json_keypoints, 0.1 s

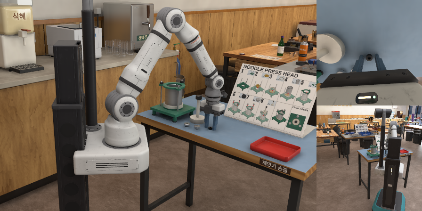R 486 164 15, -1 0 -100, 67 -74 0, 34. Base. Camera 49 -1415 656, 11 94 -32, 99 -11 3
{"arm": {"points": [487.5, 164.6, 134.5, 468.4, 184.3, 14.6, 504.4, 144.4, 14.4]}, "base": [0.0, 0.0, 0.000]}

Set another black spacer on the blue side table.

{"arm": {"points": [486.3, 167.9, 157.3, 467.2, 187.5, 37.4, 503.4, 147.8, 37.2]}, "base": [0.3, 0.0, 0.000]}
